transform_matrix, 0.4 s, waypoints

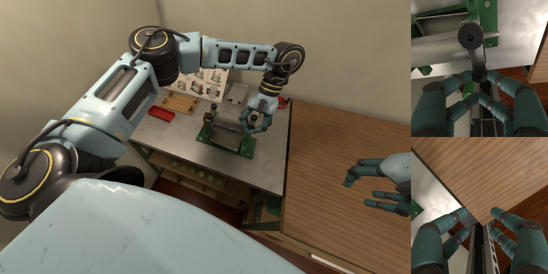R 371 -266 214, 0 0 -100, -51 -86 0, 32, tips 19 -24 131, 19 24 131, -19 24 131, -19 -25 131. L 446 32 176, -32 2 -95, -5 -100 0, 17, tips 19 17 130, 19 -16 131, -19 -6 127, -19 4 126. Base. Head 29 56. Camera 118 32 560, 49 27 -83, 48 -88 0
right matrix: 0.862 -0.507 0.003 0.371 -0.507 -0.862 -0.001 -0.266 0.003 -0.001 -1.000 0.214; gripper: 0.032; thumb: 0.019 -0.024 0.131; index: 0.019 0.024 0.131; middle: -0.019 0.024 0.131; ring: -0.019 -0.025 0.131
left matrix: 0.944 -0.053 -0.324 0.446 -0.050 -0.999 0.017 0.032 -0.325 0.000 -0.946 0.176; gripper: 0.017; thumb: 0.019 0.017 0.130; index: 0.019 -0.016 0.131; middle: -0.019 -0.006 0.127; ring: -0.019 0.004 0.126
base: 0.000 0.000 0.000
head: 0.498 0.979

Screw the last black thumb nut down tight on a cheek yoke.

right thumb: 0.019 -0.025 0.131; middle: -0.019 0.025 0.131
left matrix: 0.836 -0.469 -0.286 0.446 -0.442 -0.883 0.155 0.039 -0.325 -0.003 -0.946 0.177; gripper: 0.002; thumb: 0.019 -0.013 0.113; index: 0.019 0.025 0.102; middle: -0.019 0.023 0.104; ring: -0.019 -0.025 0.104
head: 0.497 0.979
